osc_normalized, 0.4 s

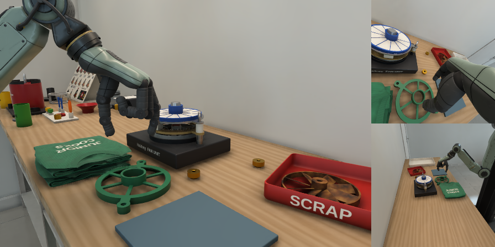R 419 -251 131, 1 1 -100, 66 -75 0, 43, tips 19 13 149, 19 99 150, 8 52 90, -13 48 80. Base. Camera 81 -676 269, 75 62 -24, 63 -77 -2

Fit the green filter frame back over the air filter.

[-0.007, -0.009, -0.321, -0.004, 0.008, -0.031, 0.25, 0.000, 0.000, 0.000, 0.000, 0.000, 0.000, 0.000, 0.000, 0.000, 0.000, 0.000, 0.000, 0.000, 0.000, 0.000]
